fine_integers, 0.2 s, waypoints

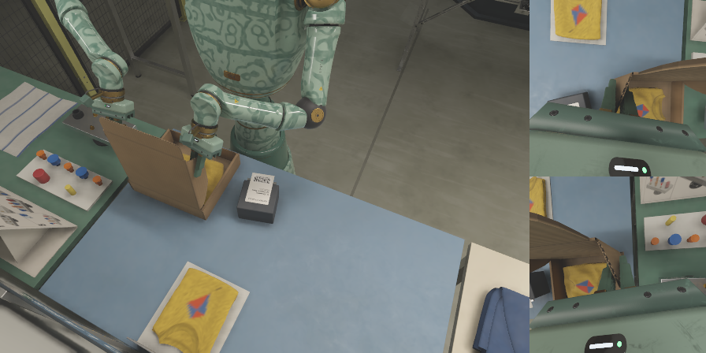R 476 -230 245, 48 7 -87, 14 -99 0, 9. L 481 60 248, 49 -9 -87, -17 -99 0, 9. Base. Camera 900 502 1060, -49 -26 -83, -43 90 -3
47615,-22979,24537,-29993,-2145,-7807,882,48115,5971,24838,29816,-2567,7977,869,0,0,0

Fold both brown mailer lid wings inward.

47617,-22369,24589,-30447,-213,-7969,900,48091,5511,24793,30339,-669,8163,939,-2,-47,0
